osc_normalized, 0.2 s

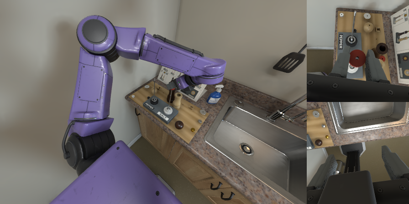R 552 -199 487, 0 0 -100, 0 -100 0, 94. L 480 248 271, 14 68 -72, 98 -20 0, 33. Base. Head 41 49. Camera 109 51 603, 50 43 -75, 66 -75 0

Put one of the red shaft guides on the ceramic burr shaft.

[0.000, 0.000, 0.000, 0.000, 0.000, 0.000, -1.00, -0.004, -0.003, -0.030, 0.000, 0.000, 0.000, 0.51, 0.000, 0.000, 0.000, 0.000, 0.000]
